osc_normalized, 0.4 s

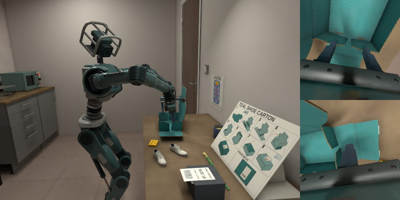R 502 -193 112, 18 11 -98, -6 -99 -12, 0. L 506 96 89, 2 -1 -100, -100 7 -3, 68. Base. Camera 296 -1334 507, 5 97 -22, 100 -6 -3

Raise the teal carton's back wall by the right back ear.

[-0.033, -0.530, -0.177, 0.108, -0.016, 0.011, 1.00, 0.000, 0.000, 0.000, 0.000, 0.000, 0.000, -0.30, 0.000, 0.000, 0.000]
